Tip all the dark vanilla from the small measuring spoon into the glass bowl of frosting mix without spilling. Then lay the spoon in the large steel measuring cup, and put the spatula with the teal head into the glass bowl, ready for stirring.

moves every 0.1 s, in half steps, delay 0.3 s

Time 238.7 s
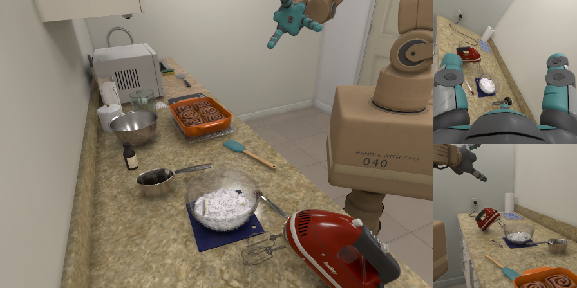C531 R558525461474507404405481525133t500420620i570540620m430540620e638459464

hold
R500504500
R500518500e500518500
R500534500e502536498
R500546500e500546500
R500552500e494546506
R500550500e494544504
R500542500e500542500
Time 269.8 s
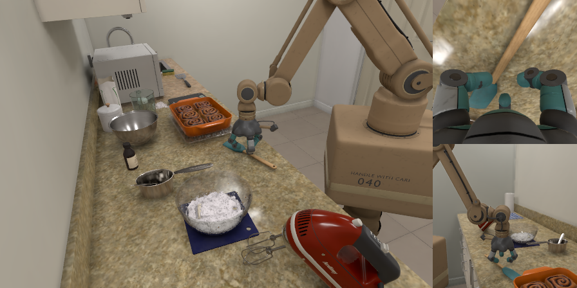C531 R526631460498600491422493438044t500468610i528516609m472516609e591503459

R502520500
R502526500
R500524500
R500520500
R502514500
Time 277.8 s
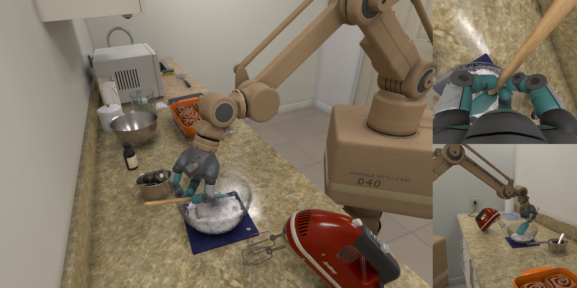C531 R482608368462588472427490568015t500477609i512507611m487507610e588512424

R506520504510504500500
R504512504
R502508502
R502504502
hold
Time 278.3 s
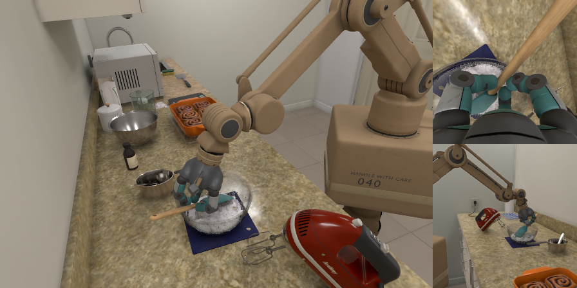C531 R483614370461591484430482569015t500477609i512507611m487507610e587515421

hold
hold
hold
Rt500501500i502501499m498501499
Rt500498500i508505499m493504499
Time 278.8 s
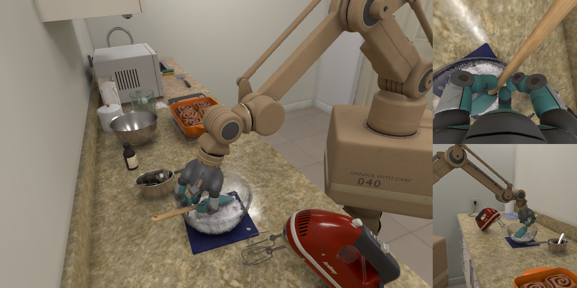C531 R483614370462591484430482569015t500477609i512507611m487507610e587515421

Rt500496501i511506499m489506501
Ri511506499m490506500
Rm493504500
Ri504502500m497502500
hold
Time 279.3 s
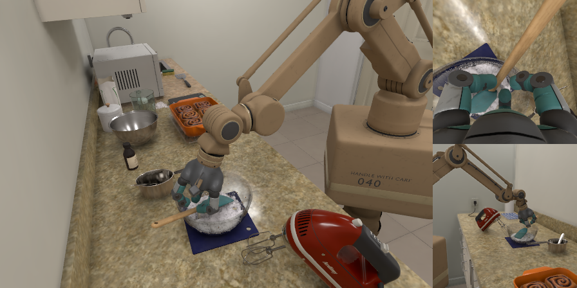C531 R483614370462591484430482569029t500474610i520512610m479512610e587515421

hold
hold
hold
R500492502498500500500t500498500i502501500m498501500
R502482506498502500500t500494500i505503500m495503500
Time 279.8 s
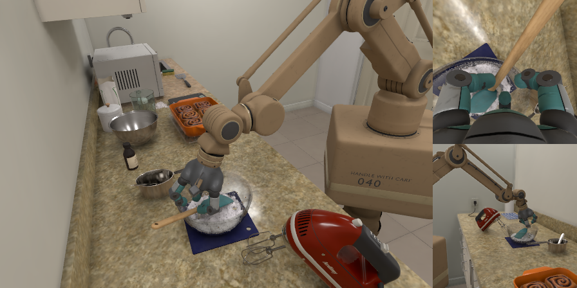C531 R483614370462591484430482569034t500473610i524514610m476514610e587515421

R504470512496502502500t500491502i507504502m492505502
R508460514494502504500t500489505i509505505m490506505
R516448516494502504500i508504505
R522436514496500504500
R526432508496498506500
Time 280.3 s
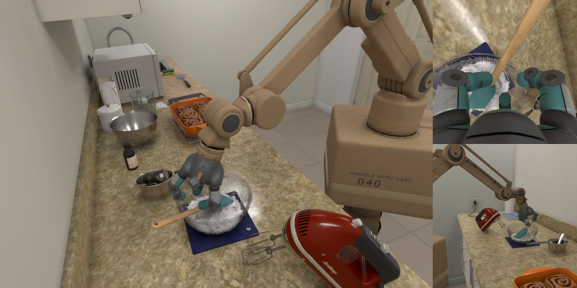C531 R484608372460590482431483570049t500465612i530517611m470517611e590511423

R526434502496498506500
R522444502498498506500
R518454504498498504500
R514468504
R508480502500498502500
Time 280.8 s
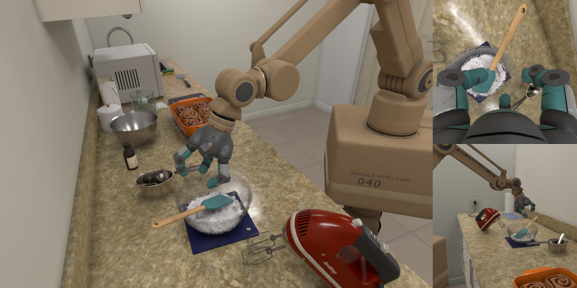C531 R490592374456587479431482570060t500460615i535520615m465520615e600499428

R504490500
hold
hold
hold
hold
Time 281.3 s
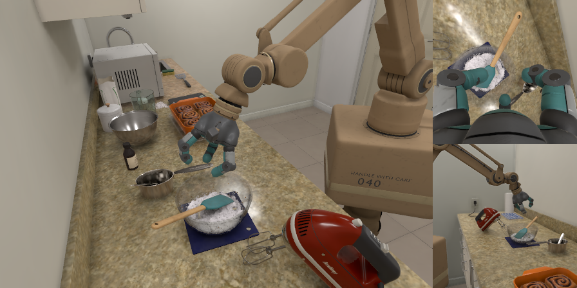C531 R492587374455587478430482569060t500460615i535520615m465520615e604496430

hold
hold
hold
hold
hold
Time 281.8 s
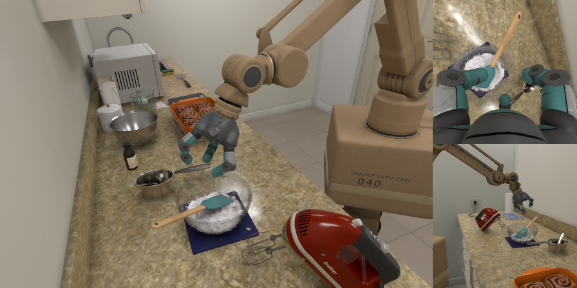C531 R492587374455587478430482569060t500460615i535520615m465520615e604497430

hold
hold
hold
hold
hold
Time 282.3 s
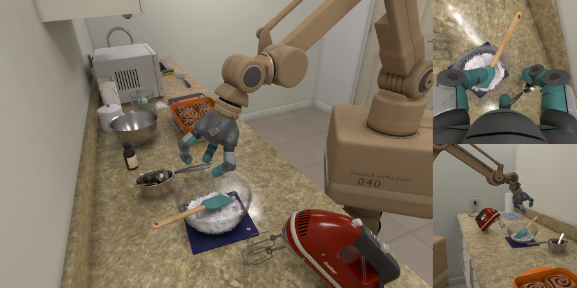C531 R492587374455587478430482569060t500460615i535520615m465520615e604497430

hold
hold
hold
hold
hold
